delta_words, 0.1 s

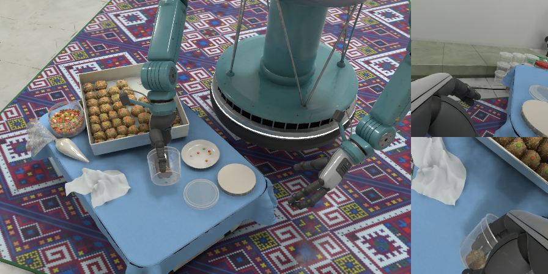R -90 772 637, 15 41 -90, -8 91 40, 30, tips 15 24 124, 21 68 125, 4 70 126. L 236 814 634, -73 66 18, 24 0 97, 95, tips 15 8 124, 21 -102 125, 4 -102 126. Camera 851, 1 72 70, 100 -2 0

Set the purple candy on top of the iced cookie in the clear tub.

R left 7 down 2 tipnear 2 cw 4 close 15t500505499i500497500m500497499 L right 0 close 1t500500501i500500500m500501500
